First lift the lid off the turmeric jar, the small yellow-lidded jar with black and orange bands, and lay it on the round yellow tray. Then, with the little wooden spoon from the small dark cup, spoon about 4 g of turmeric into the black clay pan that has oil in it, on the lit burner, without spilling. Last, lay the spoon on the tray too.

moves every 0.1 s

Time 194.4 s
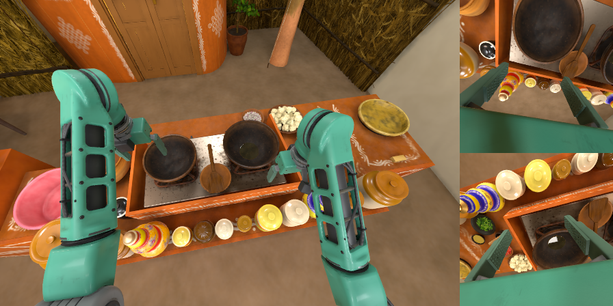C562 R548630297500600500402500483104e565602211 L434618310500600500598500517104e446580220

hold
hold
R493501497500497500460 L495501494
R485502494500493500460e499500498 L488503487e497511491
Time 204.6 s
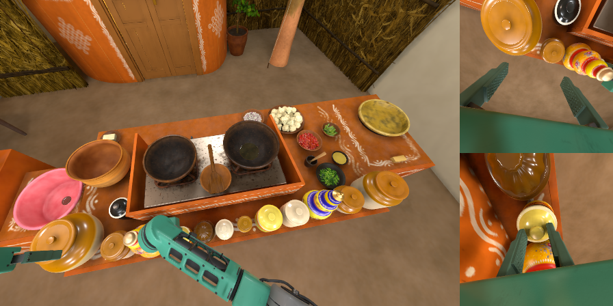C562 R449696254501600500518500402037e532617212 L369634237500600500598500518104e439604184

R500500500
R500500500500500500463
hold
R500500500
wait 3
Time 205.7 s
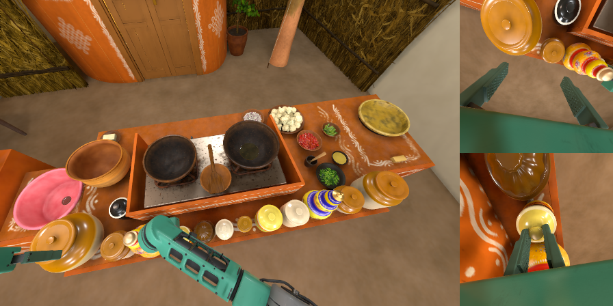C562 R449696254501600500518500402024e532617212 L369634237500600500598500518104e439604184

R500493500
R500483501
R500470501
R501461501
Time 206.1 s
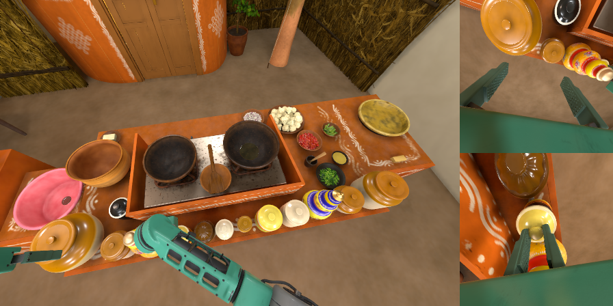C562 R449687254500600500518500402024e533617212 L369634237500600500598500518104e439604184

R506452504500499500500
R514450508500497500500
R524453513500495500500
R533460517500493500500
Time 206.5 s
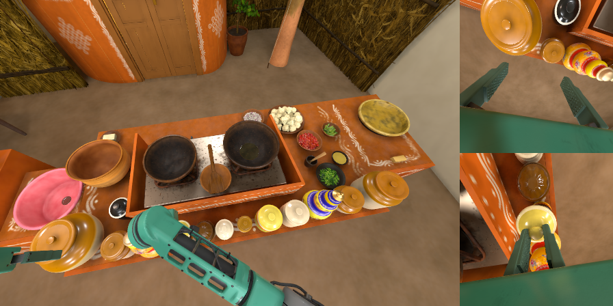C562 R456668258499600500523501403024e537615211 L369634237500600500598500518104e439604184

R540469520500492499500
R545475523500490499500
R547480524499490499500
R548481525500489499500
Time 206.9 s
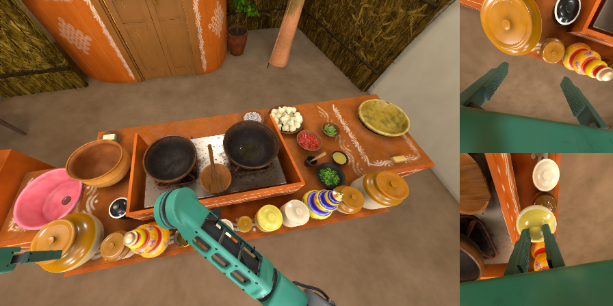C562 R474658267499600500536500407024e547613210 L369634237500600500598500518104e439604184

R549481525500490499500
R548481525500490499500
R549481525500489500500
R548481525500489499500
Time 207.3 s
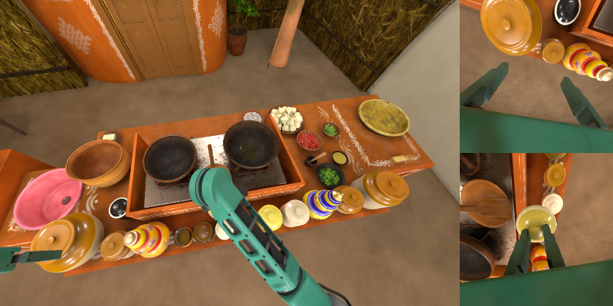C562 R493650277499600500549501413024e554611209 L369634237500600500598500518104e439604184

R548481525500490499500
R547481525500490499500
R544483523500490499500
R538486519500492499500
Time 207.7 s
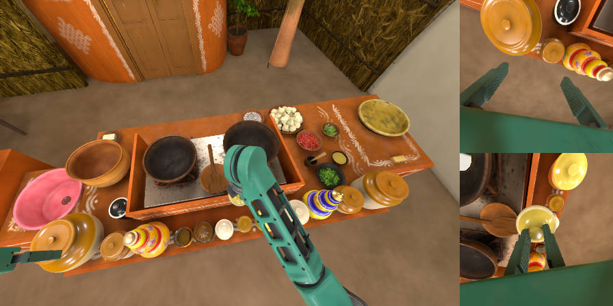C562 R511643287499600500561500421024e559607209 L369634237500600500598500518104e439604184

R527490514500494500500
R519493509500496500500
R509496505
hold
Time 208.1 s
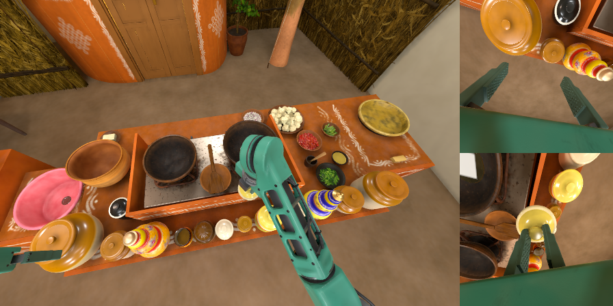C562 R518641290499600500564500424024e560605210 L369634237500600500598500518104e439604184

hold
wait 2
B501499500
B502495500
B505488500
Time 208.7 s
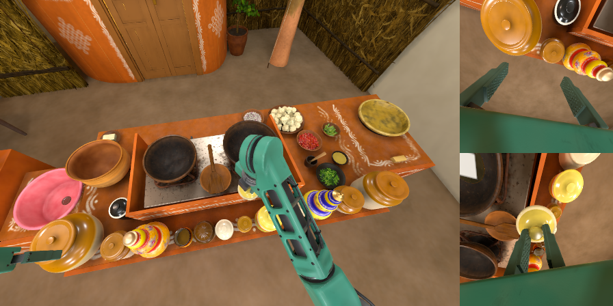C562 R518641290499600500564500423024e561605210 L369634238500600500598500518104e439604184

B508482500
B511476500
B514470500
B517465500
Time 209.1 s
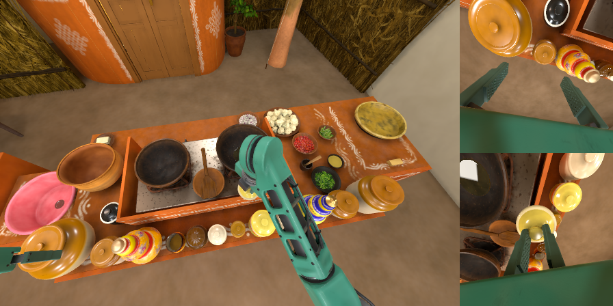C562 R516641292499600500563500423024e558605212 L366634241500600500599500517104e436604187

B519460500
B521455500
B523450500
B524447500
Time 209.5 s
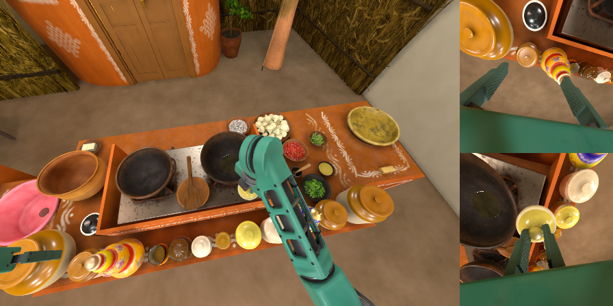C561 R518642293500600500563500423024e560605212 L368635242500600500599500517104e438605188

B526444500
B528440501
B529438501
B530436500
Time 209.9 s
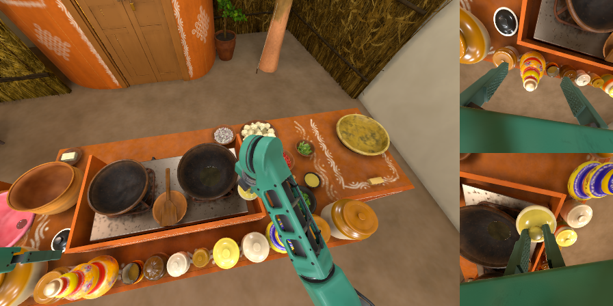C562 R523645292500600500564500423024e565609211 L374638240500600500598500518104e444608185

B530434500
B530433500
B531432500
B531433500
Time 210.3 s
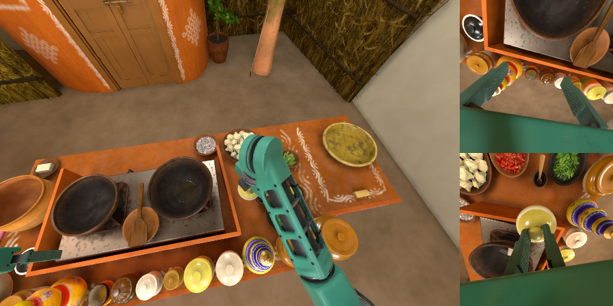C562 R518641291500600500564500423024e563605213 L368634240500600500598500517104e442604188

B530435500
B529437500
B529438500
B528440500
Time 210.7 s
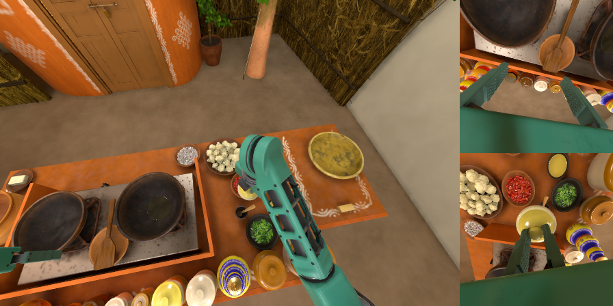C561 R519640293500600500563500423024e560604212 L369633243500600500599500517104e439603188

B527443500
B525446500
B522452500
B520456501
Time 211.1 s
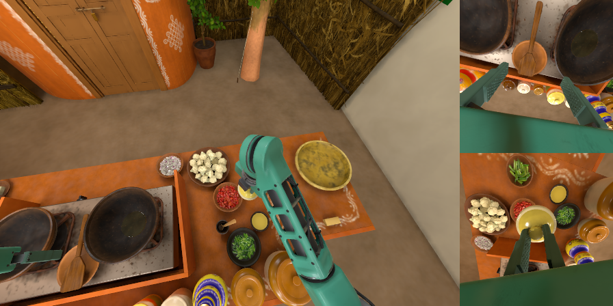C562 R518642292499600500564500423024e560606211 L369636240500600500598500517104e438605186

B518461501
B516466500
B514470500
B511476500
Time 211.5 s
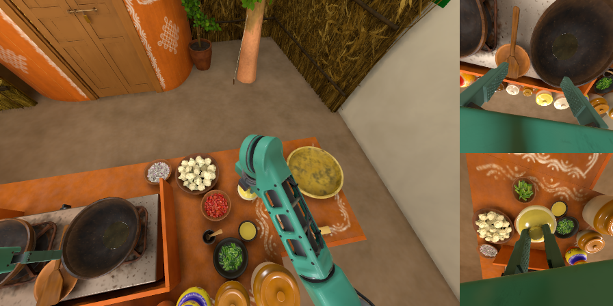C562 R514642293499600500564500423024e556606212 L365635241500600500598500518104e435605187

B508483500
R499500499 B505489500
hold
hold
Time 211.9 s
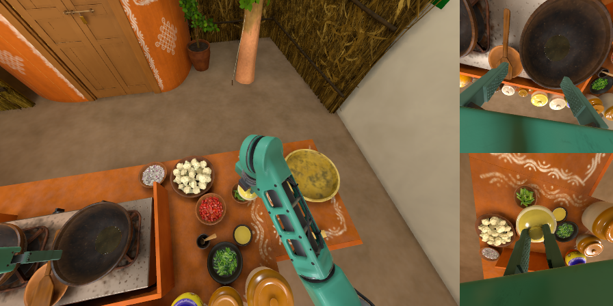C562 R519641290500600500564500423024e560605209 L369634238500600500598500517104e439604184

hold
hold
hold
hold
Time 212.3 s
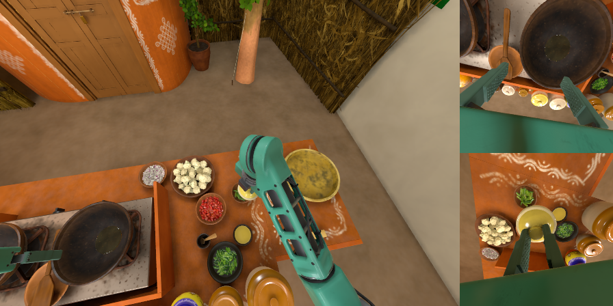C562 R519641290500600500564500423024e560605209 L369634238500600500598500517104e439604184

hold
R507502503500498500500
R515506508500495500500
R527511514500492500500
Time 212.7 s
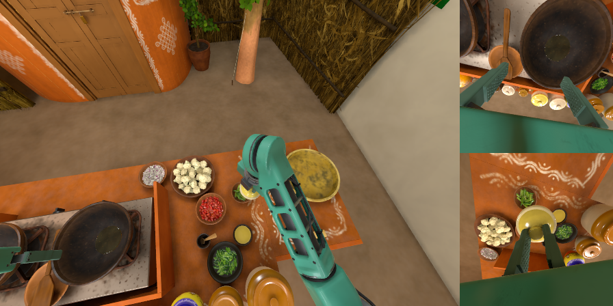C562 R521642291499600500566500425024e561605209 L369634238500600500598500517104e439604184

R536514518500489500500
R543517522500486500500
R547518524501484499500
R549519525501484499500
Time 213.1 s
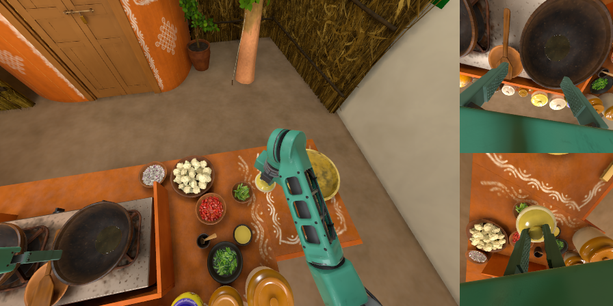C562 R538648300499600500579500439024e563606211 L369634238500600500598500517104e439604184

R549519524500484500500
R549519525501484500500
R549519526501484499500
R550519525501484499500
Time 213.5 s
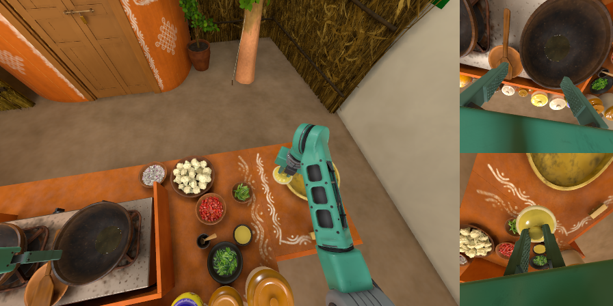C562 R558657309499600500591500458024e566607216 L369634238500600500598500517104e439604184

R550519526501484500500
R550519525501484500500e511496522
R548520525501484499500e512495524
R547523524501485499500e513495525
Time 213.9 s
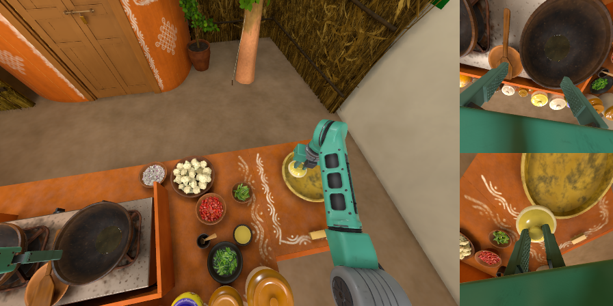C562 R575664318499600500597501477024e571606226 L369635238500600500598500517104e439604184

R544530523500486499500
R537538519501488499500
R528546515501491500500
R517549508501494500500
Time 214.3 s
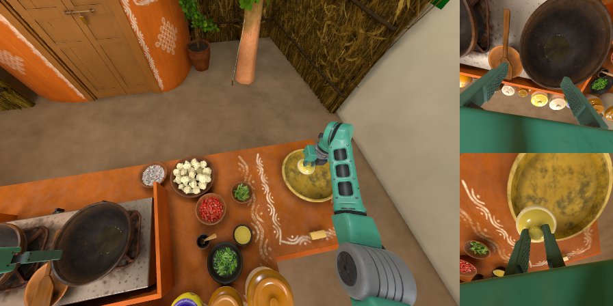C562 R593680327500600499600500497024e576606235 L369634238500600500598500517104e439604184

R508545505
R502534502
R500522501
R499511500
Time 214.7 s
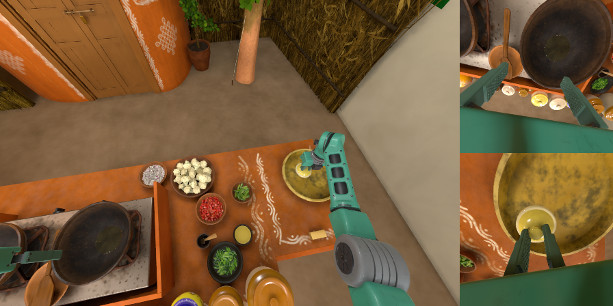C562 R596694329500600500600500499024e577609238 L369634238500600500598500517104e439604184

hold
hold
R500500501
hold
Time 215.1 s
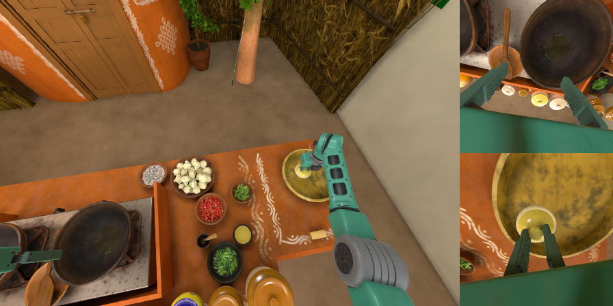C562 R595695328500600500600500499024e577609238 L369634238500600500598500517104e439604184

hold
R500506500
R500513500
R500521499
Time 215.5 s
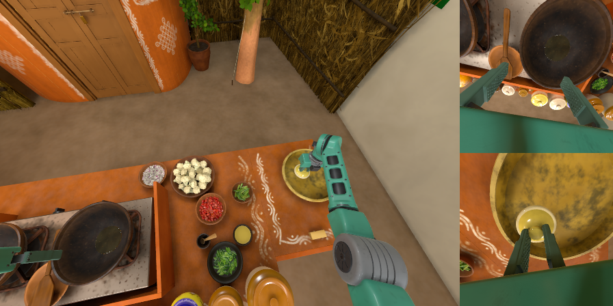C562 R596698328500600500600500499024e577609239 L369634238500600500598500517104e439604184

R500524500500499500500
R500522500
R500516500
R500512500
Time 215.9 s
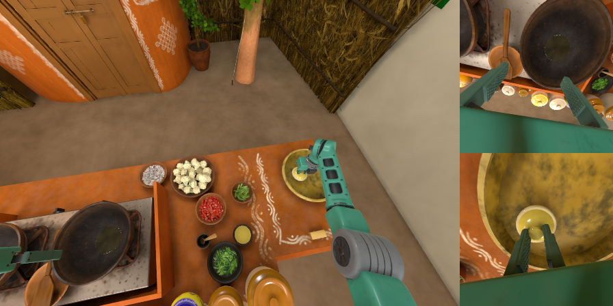C562 R596706328500600500600500500024e578610242 L369634238500600500598500517104e439604184

R500510500500500500510
R500506500500500500509
hold
hold
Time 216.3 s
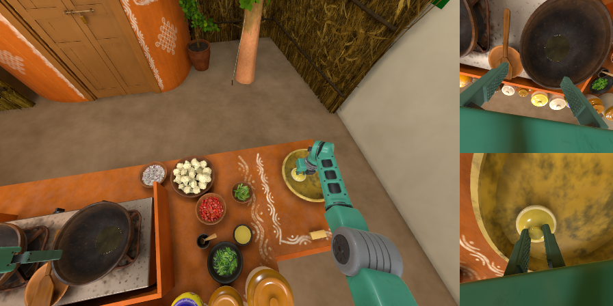C562 R596709328500600500600500500024e578610242 L369634238500600500598500517104e439604184

hold
hold
hold
hold
R501493500500500500505
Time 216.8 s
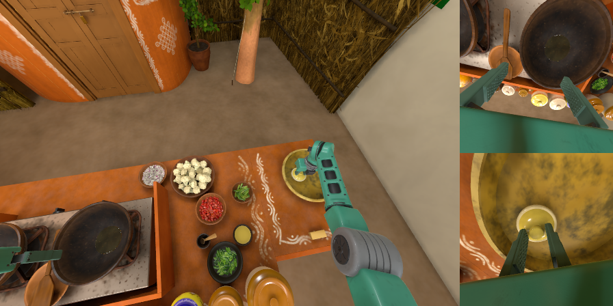C562 R595709328500600500600500500033e578611242 L369634238500600500598500517104e439604184

R500483500
R500469500
R497459498500499500500
R490452494500495500500
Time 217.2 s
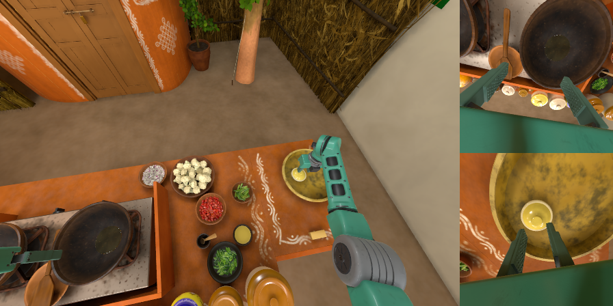C562 R595695328500600501600500501038e577610238 L369634238500600500598500517104e439604184

R481453488500490501500
R472462481501485502500
R465474476501482502500
R463487474501481501500
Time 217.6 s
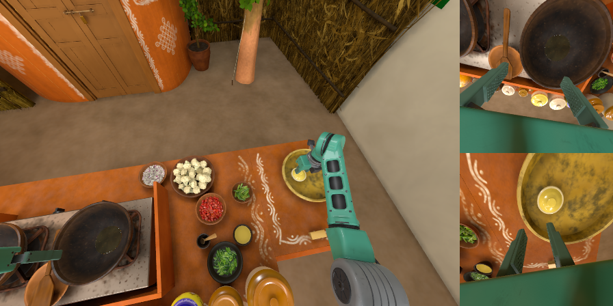C562 R583681320498600502598501522038e573610227 L369634238500600500598500517104e439604184

R461493475501480502500
R461498474501479502500
R462498474501479502500
R462498474501480502500
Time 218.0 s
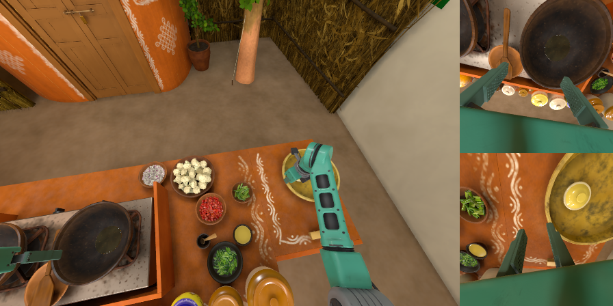C562 R568680310495600504587502549038e569612214 L369634238500600500598500517104e439604184

R462498475501481502500
R462499474501480502500
R462499474501480502500
R463498475502480502500
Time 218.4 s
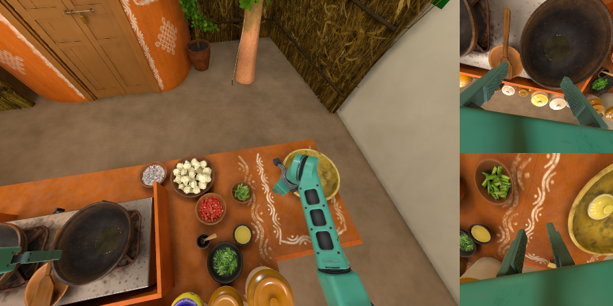C562 R552679299492600504570503571038e567613204 L369634238500600500598500517104e439604184

R462497475502480502500
R462497474501480502500
R462498474501480502500
R462498474501480502500
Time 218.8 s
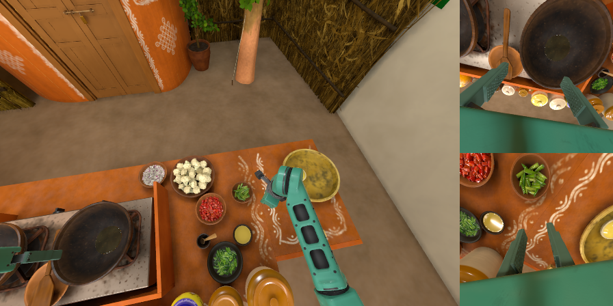C562 R537678289489599504547502588038e568613196 L369634238500600500598500517104e439604184

R462498473501480502500
R463498474501481502500e504496488
R463498474502481503500
R462498474502480503500
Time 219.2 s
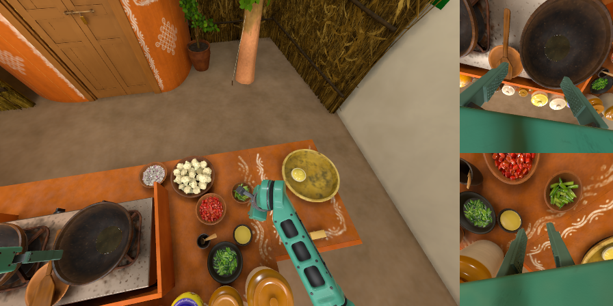C562 R521678278485599503521500598038e569612191 L369635238500600500598500517104e439605184

R462499474501480502500e504505496
R462499474501480502500e503506498
R461501474501481502500
R461505472501480502500
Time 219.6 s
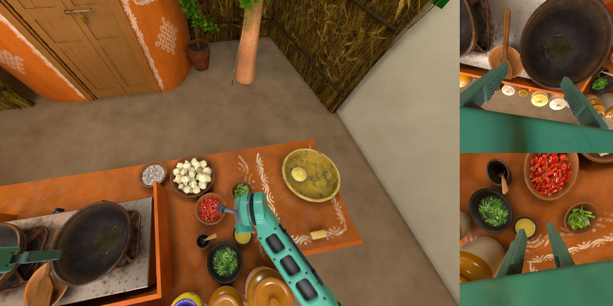C562 R506677267483599500493498600038e571613190 L369634238500600500598500517104e439604184

R460508472502481502500
R462510473502482502500
R465511475501484502500
R473510481500487502500
